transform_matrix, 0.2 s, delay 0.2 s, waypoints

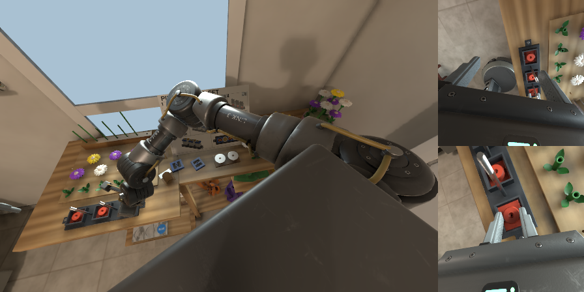R 442 181 41, 31 49 -82, 84 -54 0, 31. L 482 441 202, 0 0 -100, 68 -74 0, 110. Base. Head -34 54. Camera 112 -40 649, 49 -33 -81, -56 -83 0
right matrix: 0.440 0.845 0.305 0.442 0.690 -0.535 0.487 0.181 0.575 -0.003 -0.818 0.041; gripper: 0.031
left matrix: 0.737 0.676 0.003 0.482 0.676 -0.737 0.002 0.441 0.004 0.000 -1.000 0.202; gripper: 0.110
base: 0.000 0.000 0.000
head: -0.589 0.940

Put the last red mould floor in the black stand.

right matrix: 0.435 0.847 0.305 0.441 0.692 -0.531 0.489 0.181 0.576 -0.002 -0.817 0.041; gripper: 0.040
left matrix: 0.737 0.676 0.003 0.481 0.676 -0.737 0.003 0.440 0.004 0.000 -1.000 0.203
base: 0.000 0.000 -0.001
